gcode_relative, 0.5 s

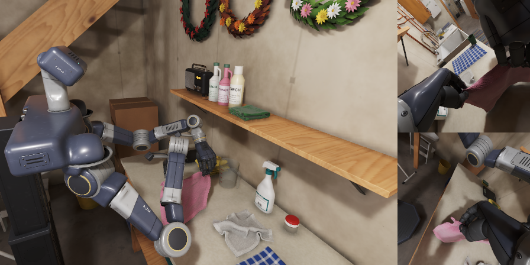R 382 -68 235, -1 -5 -100, 21 98 -5, 0, tips 15 45 121, 21 59 125, 4 58 125, -12 53 121, -28 55 109. L 550 -68 237, 0 -5 -100, 4 100 -5, 0, tips 17 -46 122, 19 -61 126, 3 -55 124, -12 -52 122, -28 -54 109. Base. Camera 59 -837 794, 48 80 -37, 86 -50 3

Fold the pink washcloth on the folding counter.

T1 G91 G1 X0.8 Y2.4 Z3.1
T2 G91 G1 X0.2 Y2.2 Z3.2
